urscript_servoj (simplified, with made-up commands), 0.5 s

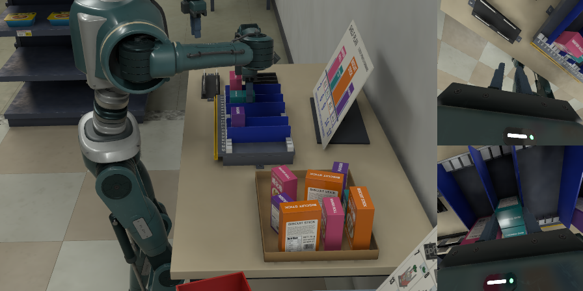R joints 86 0 -100 80 -92 79 -85, 428 75 964, 0 0 -100, -25 -97 0, 49. L joints 90 84 -78 131 98 -99 54, 315 330 1102, 0 0 -100, 12 -99 0, 24. Torso joints 479. Base. Camera -88 -1566 1797, 21 83 -51, 97 -26 -3
right: servoj([1.5051, 0.0084, -1.7538, 1.4015, -1.6048, 1.3792, -1.4838])
right: rq_move(141)
left: servoj([1.5742, 1.4665, -1.3569, 2.2858, 1.7154, -1.7345, 0.9466])
left: rq_move(199)
set_torso([0.479])
set_base([0.000, 0.000, 0.0000])

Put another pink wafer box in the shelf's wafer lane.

right: rq_move(56)
set_base([0.000, 0.000, -0.0001])
